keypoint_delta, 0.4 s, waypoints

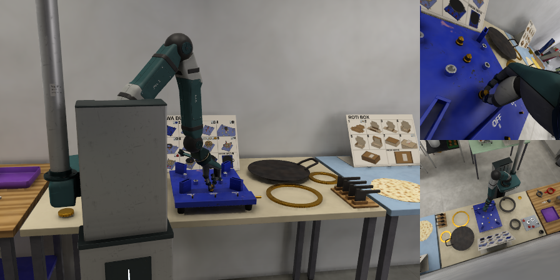R 22 580 1424, 0 100 0, 76 0 65, 1, tips 11 36 125, 19 59 125, 7 45 70. Base. Camera 1464, 1 26 97, 100 -3 0

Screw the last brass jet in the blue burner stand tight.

R499500500496500496505500504t506495500i496505500m500500499 B500500500
